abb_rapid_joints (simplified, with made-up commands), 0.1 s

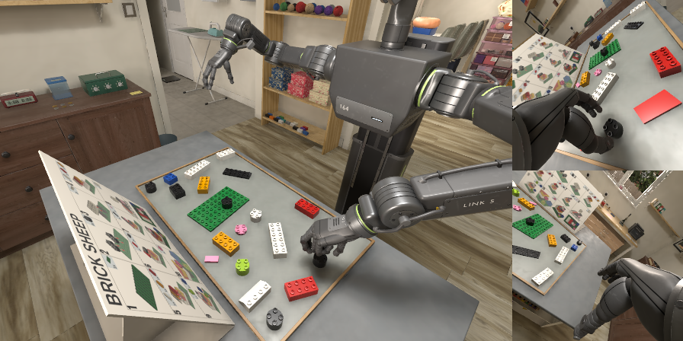R joints -63 73 90 126 87 -81 19, 366 -435 241, 0 0 -100, 100 0 0, 81, tips 13 -10 103, 18 89 104, 3 90 105, -11 90 102, -24 88 86. L joints 101 57 -120 105 97 -32 -11, 517 194 57, 0 0 -100, -61 79 0, 44, tips 13 -11 104, 20 -67 105, 5 -67 105, -9 -34 56, -18 -32 50. Torso joints 716. Base. Camera 864 376 535, -52 -62 -59, -77 63 1
T_ROB_R: MoveAbsJ [-62.6,72.7,89.9,125.8,86.9,-80.9,18.7], v10, fine, tool0;
T_ROB_R: g_MoveTo 80.6;
T_ROB_R: Set_thumb [12.5,-10.4,103.3];
T_ROB_R: Set_index [17.7,89.0,104.3];
T_ROB_R: Set_middle [3.3,89.6,105.3];
T_ROB_R: Set_ring [-10.5,89.9,102.2];
T_ROB_R: Set_little [-23.7,87.8,85.8];
T_ROB_L: MoveAbsJ [101.3,57.4,-119.8,105.2,97.5,-32.0,-11.1], v10, fine, tool0;
T_ROB_L: g_MoveTo 43.7;
T_ROB_L: Set_thumb [12.7,-10.9,104.3];
T_ROB_L: Set_index [20.0,-67.0,104.9];
T_ROB_L: Set_middle [4.9,-67.4,104.9];
T_ROB_L: Set_ring [-8.6,-33.9,55.6];
T_ROB_L: Set_little [-18.3,-32.4,50.0];
Set_torso [716.4];
Set_base [0.0,0.0,0.0];

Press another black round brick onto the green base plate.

T_ROB_L: MoveAbsJ [100.0,57.0,-120.1,104.8,96.7,-30.8,-11.0], v60, fine, tool0;
T_ROB_L: g_MoveTo 43.9;
T_ROB_L: Set_thumb [12.9,-10.6,104.4];
T_ROB_L: Set_index [20.0,-67.8,104.9];
T_ROB_L: Set_middle [4.8,-67.5,104.8];
T_ROB_L: Set_ring [-8.7,-34.0,55.1];
T_ROB_L: Set_little [-17.8,-32.7,49.4];
Set_base [-0.1,-0.2,0.0];
